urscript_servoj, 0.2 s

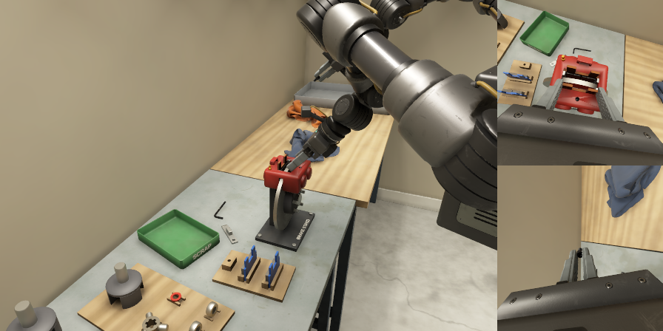R joints 130 25 -126 106 -50 -18 -132, 675 -196 411, 75 5 -66, -56 -47 -68, 11. L joints 117 -13 -127 110 -74 -15 52, 542 68 241, 61 25 -76, 38 -93 0, 63. Torso joints 794. Base. Camera -22 751 687, 66 -59 -46, -68 -74 -3
servoj([2.2603, 0.4423, -2.2049, 1.8512, -0.8678, -0.3064, -2.3046]) # right
rq_move(231) # right
servoj([2.0364, -0.2188, -2.2154, 1.9272, -1.2895, -0.2565, 0.9119]) # left
rq_move(108) # left
set_torso([0.794])
set_base([0.000, 0.000, 0.0000])

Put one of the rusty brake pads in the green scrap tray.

servoj([2.2616, 0.4421, -2.2048, 1.8536, -0.8692, -0.3077, -2.3028]) # right
rq_move(255) # right
servoj([2.0535, -0.2124, -2.2028, 1.9348, -1.2939, -0.2435, 0.9084]) # left
rq_move(131) # left
set_base([0.000, 0.000, 0.0003])
